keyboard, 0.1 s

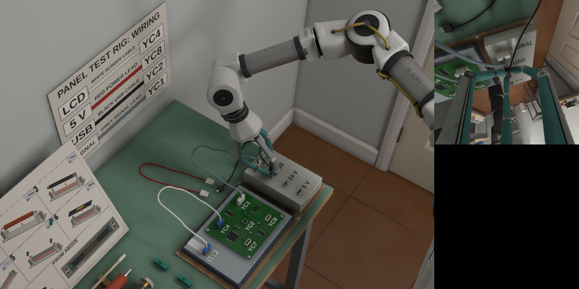R 145 1355 1014, 44 88 -16, 89 -41 20, 13, tips 0 -9 199, 15 6 201, -12 7 199. Base. Camera 1437, 0 78 63, 100 0 0

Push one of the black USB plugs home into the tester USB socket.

> a1 f1 x13
